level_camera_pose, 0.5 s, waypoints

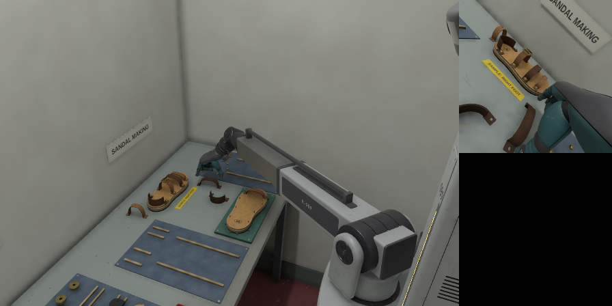R -94 907 1334, 0 100 0, -97 0 24, 61, tips 15 -8 122, 15 101 119, 6 36 86, -8 32 78, -18 32 70. Base. Camera 1758, 0 51 86, 100 0 0
R477727584500600500403500524061t500500500i500500500m500500500r500500500l500500500 B500500500

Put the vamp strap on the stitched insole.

R477734583500600500403500523061l501500500
